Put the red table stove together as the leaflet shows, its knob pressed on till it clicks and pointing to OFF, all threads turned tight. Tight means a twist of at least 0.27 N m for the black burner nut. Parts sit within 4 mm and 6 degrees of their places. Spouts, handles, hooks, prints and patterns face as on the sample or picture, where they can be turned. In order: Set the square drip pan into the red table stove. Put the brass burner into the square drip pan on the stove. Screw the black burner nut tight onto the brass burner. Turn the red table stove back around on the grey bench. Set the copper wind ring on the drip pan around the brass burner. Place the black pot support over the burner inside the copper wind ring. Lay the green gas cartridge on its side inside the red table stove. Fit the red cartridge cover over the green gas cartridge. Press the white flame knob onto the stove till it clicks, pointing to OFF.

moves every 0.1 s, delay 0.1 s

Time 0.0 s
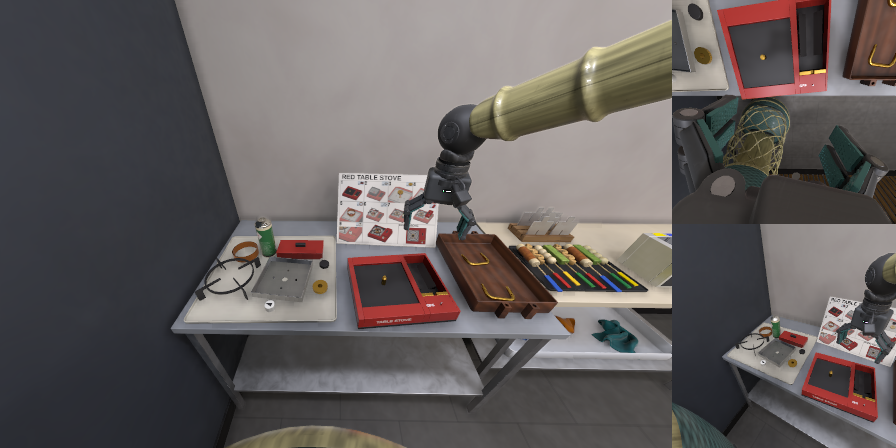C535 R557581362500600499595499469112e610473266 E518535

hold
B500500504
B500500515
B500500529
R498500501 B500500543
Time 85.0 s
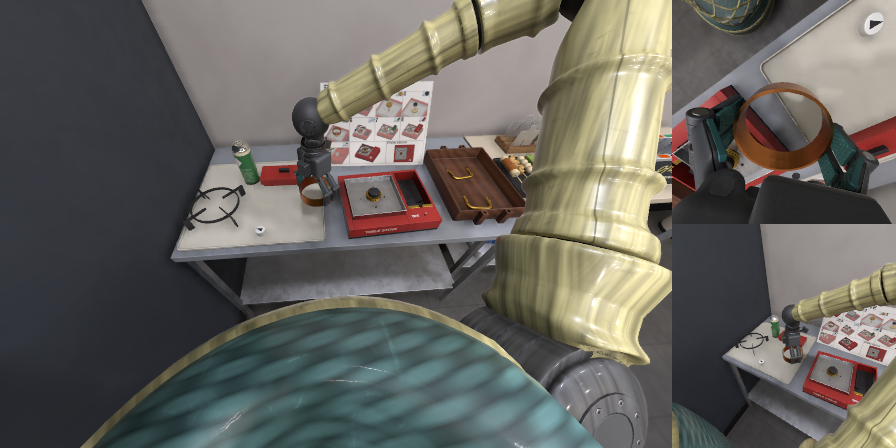C553 R489623376499600500427499568103e597507356 E483553

R562508507e557515478
R559511513e553519479
R555512518e546521481
R545513520
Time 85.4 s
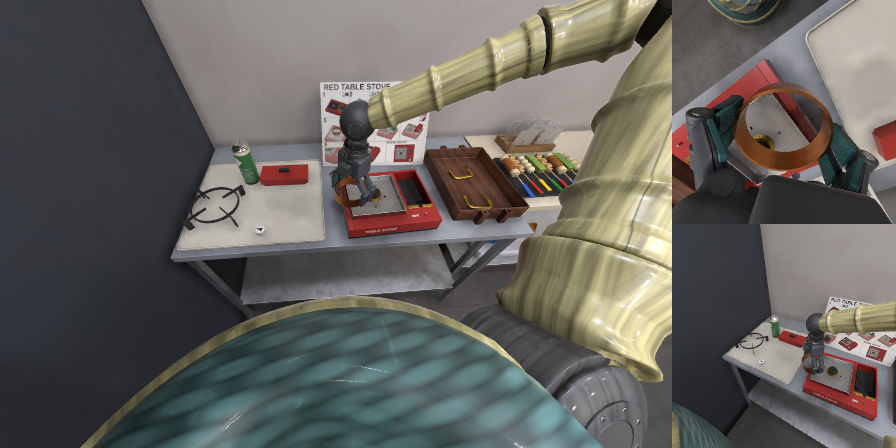C553 R515627380499600500427499568103e621515346 E483553

R534512521
R524511524
R518510526
R512509521e503510503
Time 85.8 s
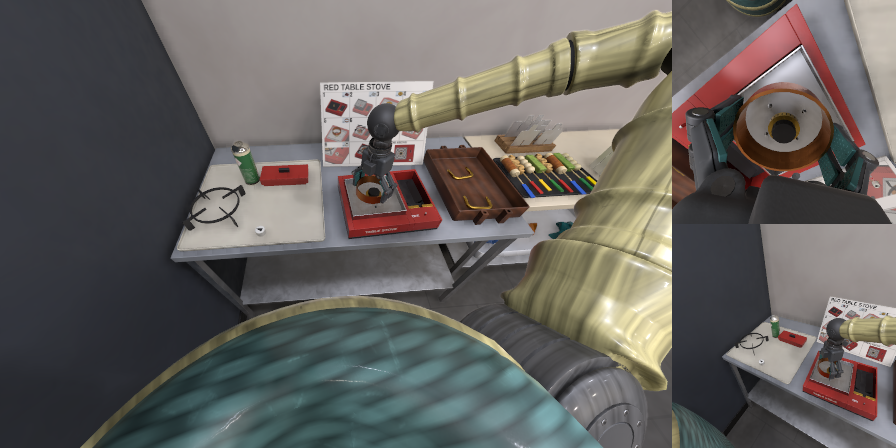C553 R529632390500600500427500568103e627520344 E483553

R507509514
R503506507
hold
hold
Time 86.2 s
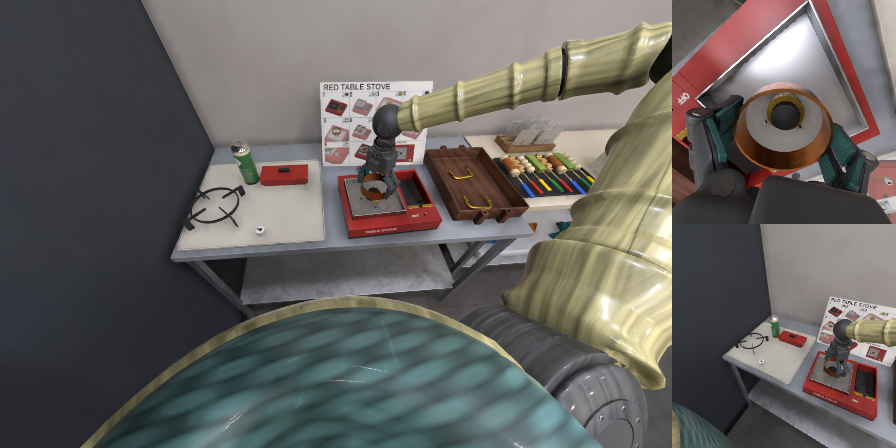C553 R532635395500600500427500568103e627522345 E483553

hold
hold
R499506499
R498514498
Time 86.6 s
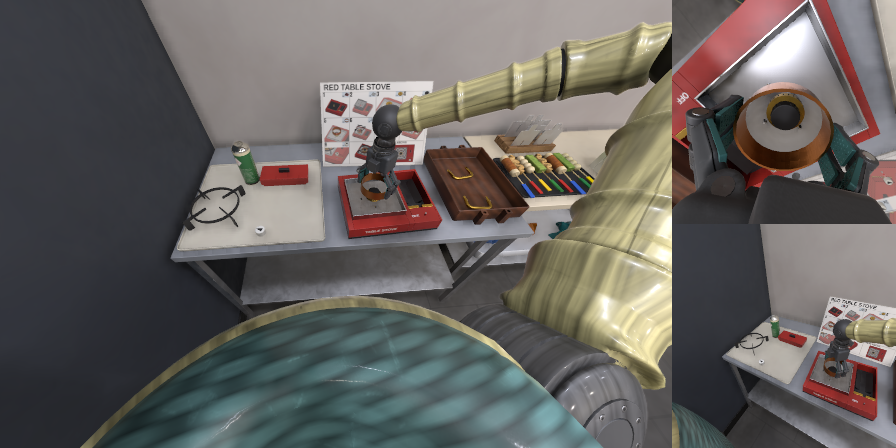C553 R532635395500600500427500568103e627522346 E483553

R498520499
R498522499
R499518499
R500512499501500500510e499507504
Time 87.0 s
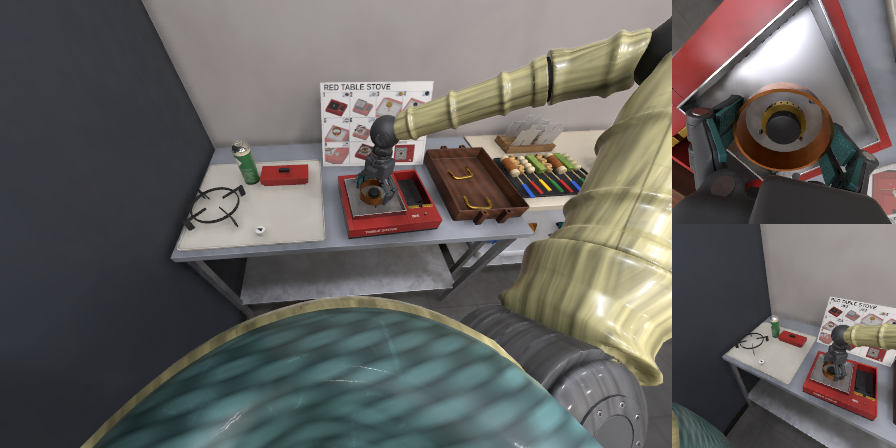C553 R531644394500600500427500568103e624525349 E483553

R499505500
hold
hold
hold
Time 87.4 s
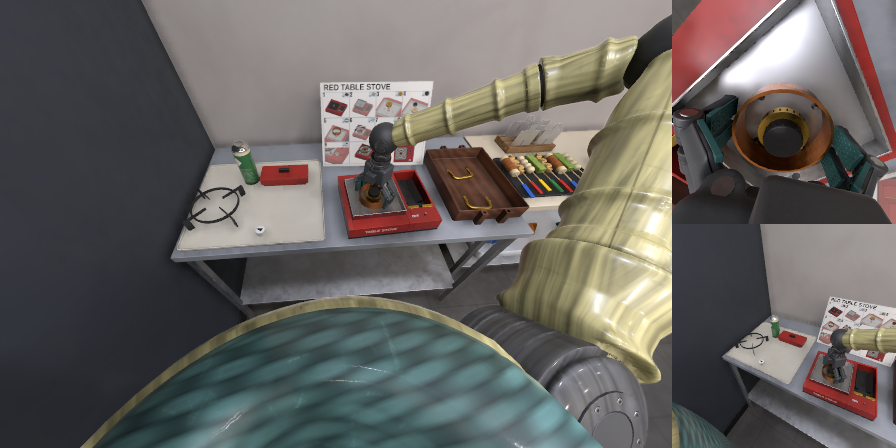C553 R531646394500600501427500568112e624526350 E483553

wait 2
R500493499
R500484499
R499473500
R497466500e507490489
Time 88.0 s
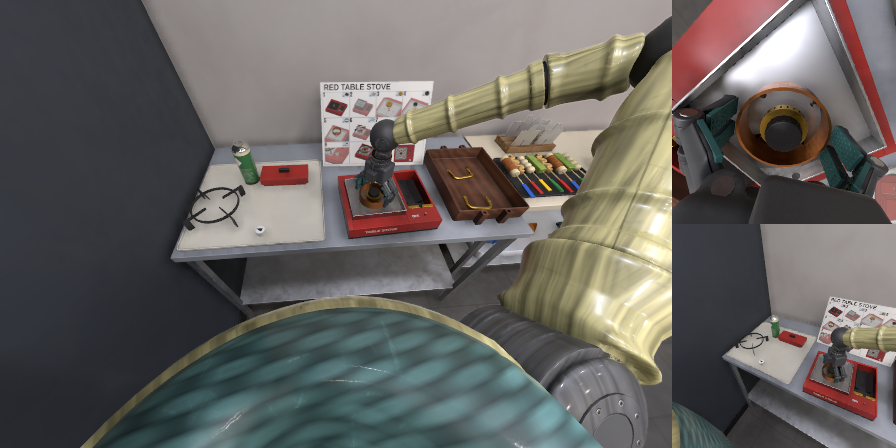C553 R531642394500600501427500568112e625523347 E483553

R489468498
R478476497499499500460
R460483497499499500460
R445488496500500500460e456482522
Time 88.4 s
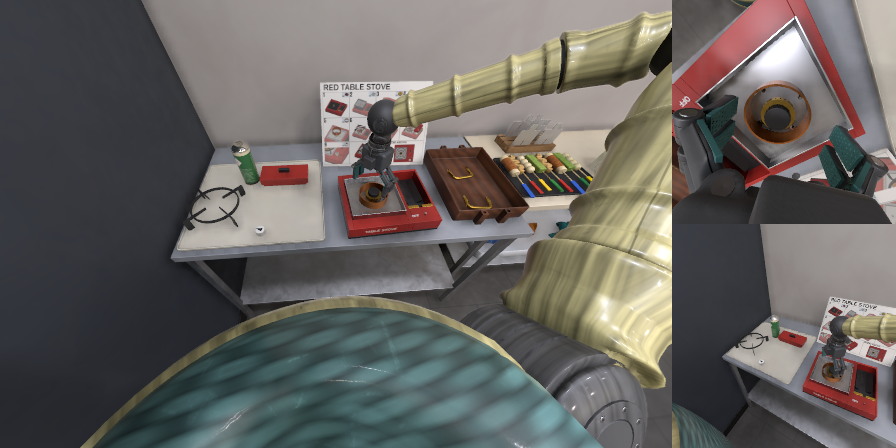C553 R521629393500600500427500568099e619516348 E483553

R438491494500500500460e450485525
R438495494500499500460e447488524
R439497494500499501466e445490522
R438499494500499501500e445493520
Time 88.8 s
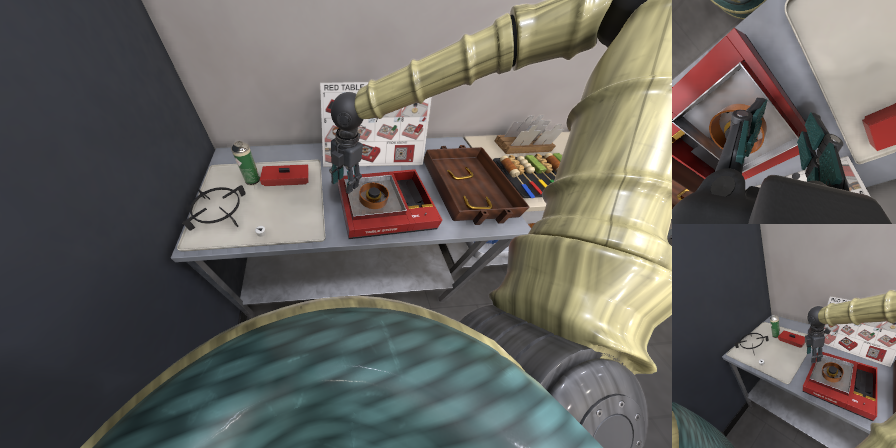C553 R498626391501600500426500567035e596510359 E483553

R438499494e444496518
R438500494500499501500e444498516
R438501494500499501500e444500514
R438502494500499501500e443503512
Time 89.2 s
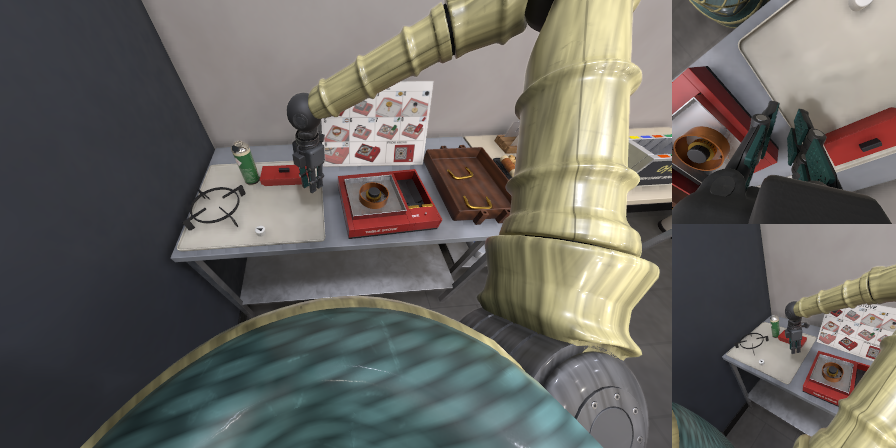C553 R471626388500600500425500566024e570509366 E483553

R438503494e444506510
R438503495500499500500e444507508
R439503495e444509505
R439505495500499501500e445511503
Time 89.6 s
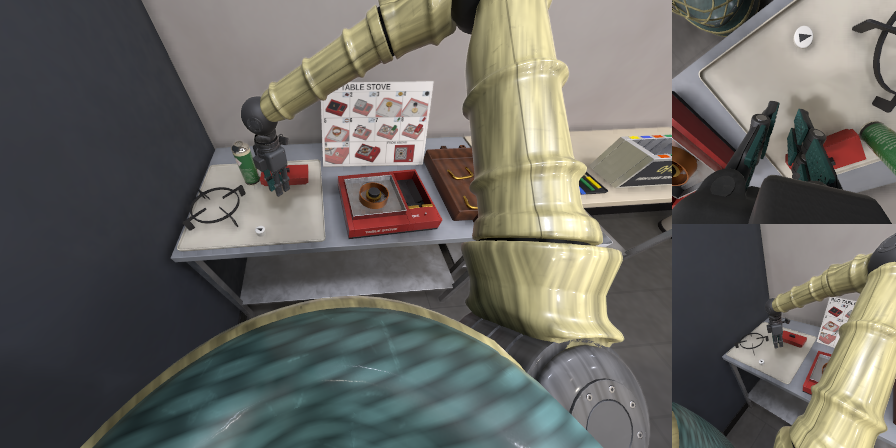C553 R444628385501600500424501565024e545512369 E483553

R439505495e446512501
R439505495501499501500e446515500
R438506494e446517498
R438508495500499501500
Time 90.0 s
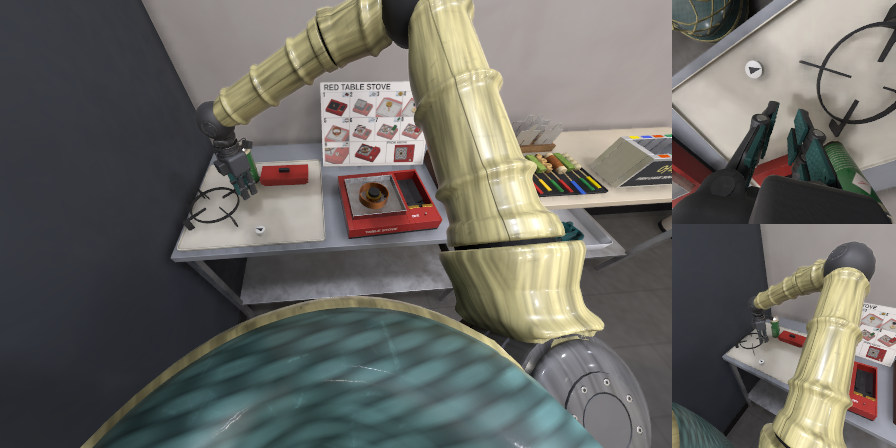C553 R417630383501600499423501564024e520518369 E483553

R439509496
R441509496501499501500e448522490
R446510496e453524490
R454512496e459523490
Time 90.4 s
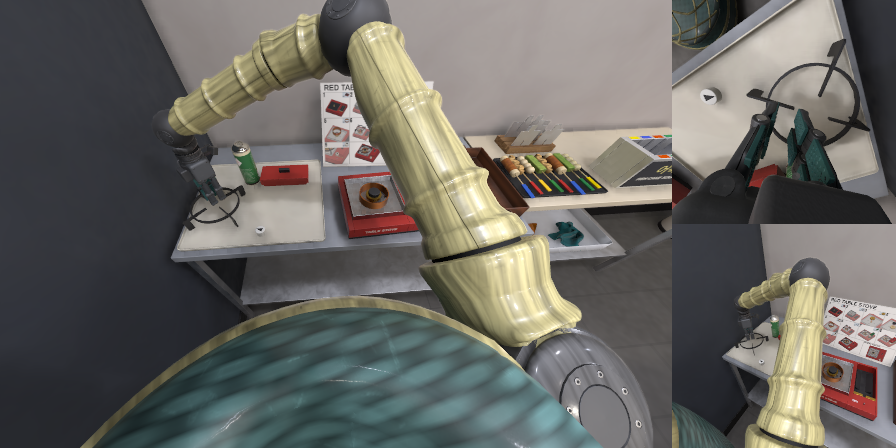C553 R390633380500600499422501563024e497528365 E483553

R468511498
R483509500
R494505502
R499502501
